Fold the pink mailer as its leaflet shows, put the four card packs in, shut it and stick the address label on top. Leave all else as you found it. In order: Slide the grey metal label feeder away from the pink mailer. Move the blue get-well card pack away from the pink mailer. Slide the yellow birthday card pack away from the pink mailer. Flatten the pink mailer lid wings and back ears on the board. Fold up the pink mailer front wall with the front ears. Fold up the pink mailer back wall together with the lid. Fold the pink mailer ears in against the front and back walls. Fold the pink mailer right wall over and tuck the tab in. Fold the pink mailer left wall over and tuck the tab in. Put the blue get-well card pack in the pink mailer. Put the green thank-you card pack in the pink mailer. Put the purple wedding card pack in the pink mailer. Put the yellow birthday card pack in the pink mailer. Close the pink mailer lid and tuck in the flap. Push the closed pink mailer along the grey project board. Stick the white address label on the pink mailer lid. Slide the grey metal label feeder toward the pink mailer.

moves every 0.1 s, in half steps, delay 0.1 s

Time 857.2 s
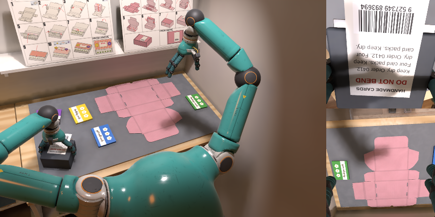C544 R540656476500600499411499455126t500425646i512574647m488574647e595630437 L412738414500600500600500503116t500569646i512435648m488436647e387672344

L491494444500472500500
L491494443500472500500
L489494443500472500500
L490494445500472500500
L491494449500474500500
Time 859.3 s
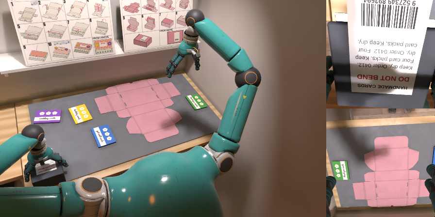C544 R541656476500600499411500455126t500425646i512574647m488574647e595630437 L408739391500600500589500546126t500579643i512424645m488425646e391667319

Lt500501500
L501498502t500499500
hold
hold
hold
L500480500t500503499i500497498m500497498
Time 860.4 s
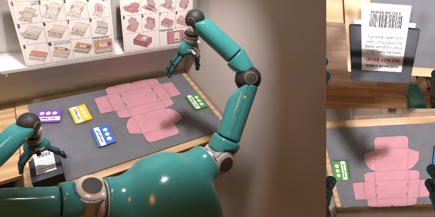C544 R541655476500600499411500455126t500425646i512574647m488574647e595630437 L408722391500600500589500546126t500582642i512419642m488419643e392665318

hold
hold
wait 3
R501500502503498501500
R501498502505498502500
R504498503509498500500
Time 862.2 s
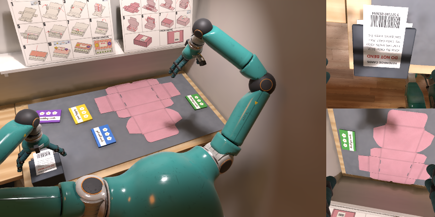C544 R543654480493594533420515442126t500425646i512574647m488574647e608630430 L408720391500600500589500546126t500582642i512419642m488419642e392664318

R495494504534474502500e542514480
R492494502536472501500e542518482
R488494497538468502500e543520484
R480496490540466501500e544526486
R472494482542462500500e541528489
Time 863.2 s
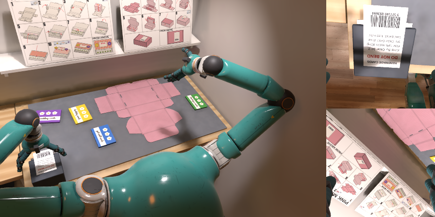C544 R531648477452549573460562432126t500425646i512574647m488574647e630643423 L408720391500600500589500546126t500582642i512419642m488419642e392664318

R471412547541472545500e519550531
R472416535542470542500e513552538
R471426518543466535500e507552543
R467440500543462531500e501550544
R463454482542460524500e495546546
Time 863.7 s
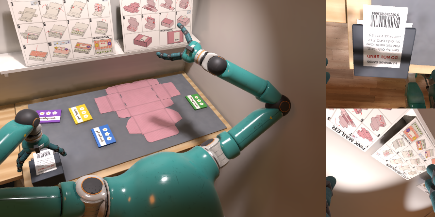C544 R522626486423497563453570446126t500425646i512574647m488574647e634655431 L408720391500600500589500546126t500582642i512419642m488419642e392664318

R457472465543456517500
R451490448545452512500
R447512434544450504500
R446524419546448498500e469526548
R451526400556446498500
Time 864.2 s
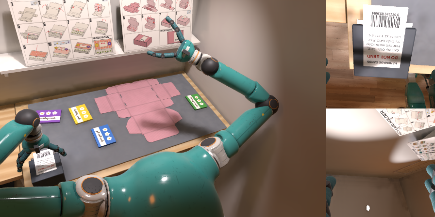C544 R509620473407468519463583458126t500425646i512574647m488574647e630666444 L408720391500600500589500546126t500582642i512419642m488419642e392664318

R456532392567446497500
R462534387574448498500
R465550388576448497500
R469566397578450496500
R473582409577452495500 L500500500
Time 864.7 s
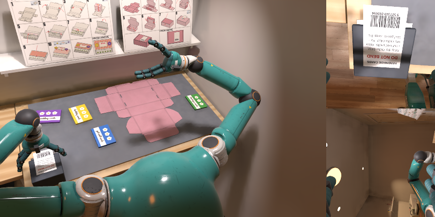C544 R498629443413479455476597501126t500425646i512574647m488574647e616672459 L408720391500600500589500546126t500582642i512419642m488419642e392664318

R477592423575454491500
R481598440574458487500
R484602457572460484500
R487600473571462482500
R488594488568466481500
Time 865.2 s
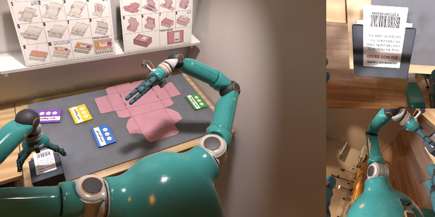C544 R493655423441530425472579554126t500425646i512574647m488574647e595670469 L408720391500600500589500546126t500582642i512419642m488419642e392664318

R490586502566468480500
R493578512561472480500
R494566520560476481500
R496554529555478481500
R495542531551480481500
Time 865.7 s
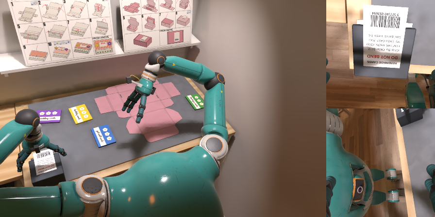C544 R492679425470578445462543582126t500425646i512574647m488574647e576663471 L408720391500600500589500546126t500582642i512419642m488419642e392664318

R496532533547484482500
R496522533543488484500e455474488
R497514530539490484500e457480489
R498510528533490486500e464484490
R498504523528492489500e471484489
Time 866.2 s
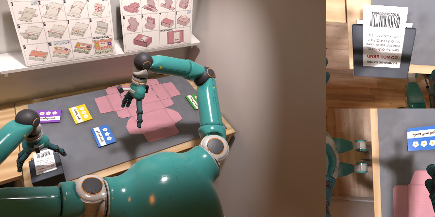C544 R491688434491597480454514588126t500425646i512574647m488574647e563656468 L408720391500600500589500546126t500582642i512419642m488419642e392664318

R498502519524496491500e478486491
R498500514519496493500
R499498512513498494500
R501500506507500497500
hold
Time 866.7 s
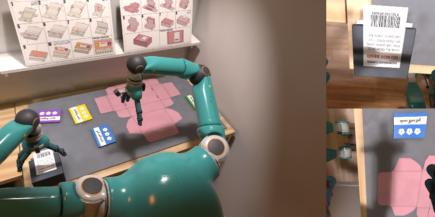C544 R491688440499600499450500587126t500425646i512574647m488574647e557652466 L408720391500600500589500546126t500582642i512419642m488419642e392665318

R500500500
hold
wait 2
Rt500496498i500504498m500504498
Rt500487492i500513493m500513493
Rt500479486i500523487m500523487
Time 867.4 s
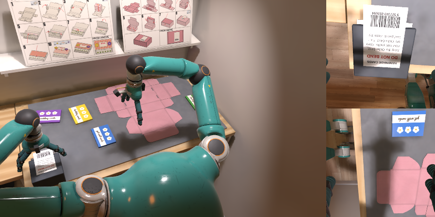C544 R491688440500600501450499587126t500423645i512575646m488575646e557652466 L408720391500600500589500546126t500582642i512419642m488419642e392665318

Rt500477482i500525484m500525484
Ri500518487m500518487
hold
hold
hold
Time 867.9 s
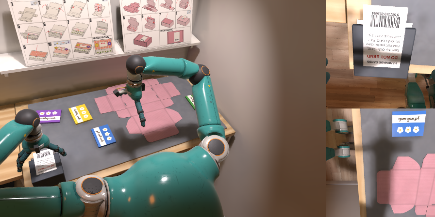C544 R491688440500600501450499587126t500399626i512601629m488601629e557652466 L408720391500600500589500546126t500582642i512419642m488419642e392665318

R476534509t500503503i500497502m500497502e490500498
R451566519t500512510i500487508m500487508e473510499
R441580521t500512510i500487508m500487508 L500500500
R441580521500498500500t500512510i500488508m500488508
R443580520t500510507i500490507m500490507
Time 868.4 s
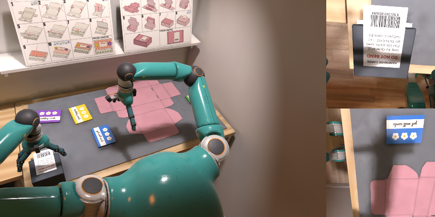C544 R481702444500600500450500587126t500408634i512591636m488591636e552655466 L408720391500600500589500546126t500582642i512419642m488419642e392664318

R443578520t500507504i500495502m500495502
R443580520t500503502i500497502m500497502
R443580520t500506503i500494503m500494503
R443580520t500516507i500486506m500486506
R443578520t500499500i500500501m500500501
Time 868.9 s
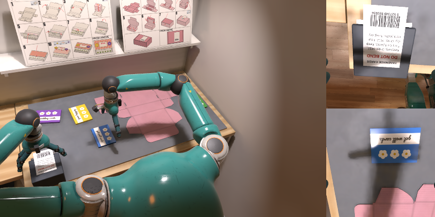C544 R465723449500600500450500586126t500418641i512583641m488583641e539668466 L408720391500600500589500546126t500582642i512419642m488419642e392664318

R443578520t500508504i500494503m500494503
R445572519t500494498i500503499m500503499
R466546512t500495498i500503499m500503499
Ri500505498m500505498
hold
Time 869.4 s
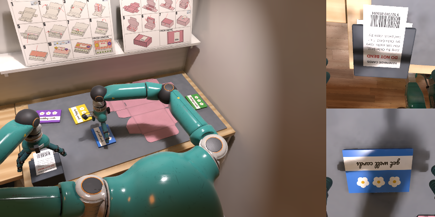C544 R453740453500600500450500586126t500419642i512580643m488580643e527679461 L408720391500600500589500546126t500582642i512419642m488419642e392664318

hold
hold
hold
R506528499500502500500t500501500i500499500m500499500e506504504
R511554499500506500500t500503501i500498501m500498501e510516506
R511556499e505528506
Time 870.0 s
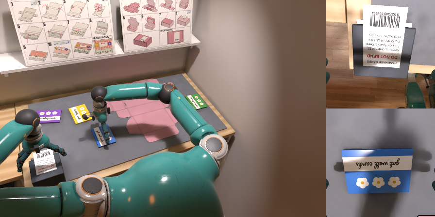C544 R454742453500600500450499587126t500417641i512582642m488582642e528679462 L408720391500600500589500546126t500582642i512419642m488419642e392664318

R504540500
R501524497
hold
hold
hold
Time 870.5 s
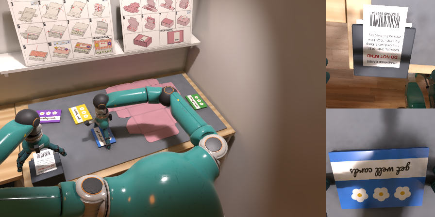C544 R455751453500600500452500588126t500419642i512580643m488580643e528684463 L408720391500600500589500546126t500582642i512419642m488419642e392664318

Rt500506504i500492504m500492504
Rt500509504i500488504m500488504
Rt500510503
Rt500511503i500490502m500490502
Ri500493501m500493501
Rt500507502m500494501
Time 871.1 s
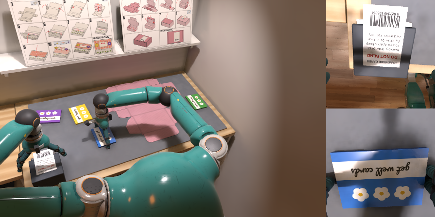C544 R455750453500600500452500588126t500424644i512570646m488570646e528684463 L408720391500600500589500546126t500582642i512419642m488419642e392664318

Rt500508502
Rt500505502i500496501
Rt500511504i500492502m500491502
Rt500517505i500487503m500487503
Rt500518505i500487503m500486503
Ri500488502
hold
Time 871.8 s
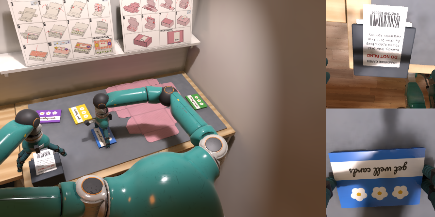C544 R455750453500600500452500588120t500428645i512565647m488565647e528683463 L408720391500600500589500546126t500582642i512419642m488419642e392664318

R501508502
Rt500517504
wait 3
R501506502
hold
R506488504503502501500
R516454506503506501500
R538440511501516502500i500488502m500488502 L500500518t500489504i500507504m500508504
R575460518500528500500 L500500547t500486504i500511504m500511504
R601488527497536499500 L500500571i500511504m500511504e481504573
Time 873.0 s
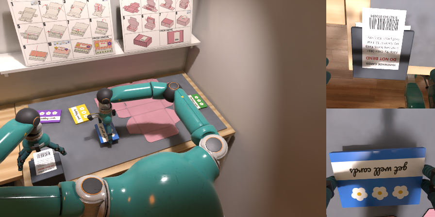C544 R461741454499600501460499592119t500429646i512565647m488565647e533679465 L408720393500600500589500546126t500578644i512421644m488422644e391665319

R608498531498538501500 L501502577t500495501i500510502m500509502
R607500529500538500500 L500500575i500506501m500506501
R608500527499538498500 L499502573i500505500m500505500
R608500527499540498500e602486510 L499502578t500499500
R607500529497540499500e607488503 L502504583503500501500t500497500
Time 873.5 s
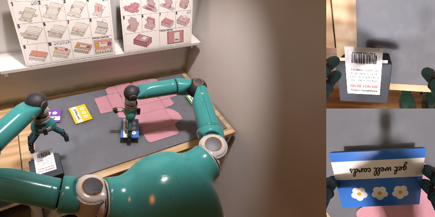C544 R490741462500600501494499600119t500429646i512565647m488565647e561676473 L407720414500600499589500546118t500569646i512434647m488434647e388666340

R607500529498538501500e606490494 L505506590504500503500t500498500i500502500m500502500
R608500529500538500500e607490487 L506512597507500506500t500493501i500506501m500506501e513504584
R608500527499538498500e605490479 L509518600510500506500t500499500i500501500m500501500e516510581
R606500528499538498500e604490471 L511522599512500507500i500498500m500498500e520514579
R606500528499538498500e600490464 L513530598513500509500e522514571
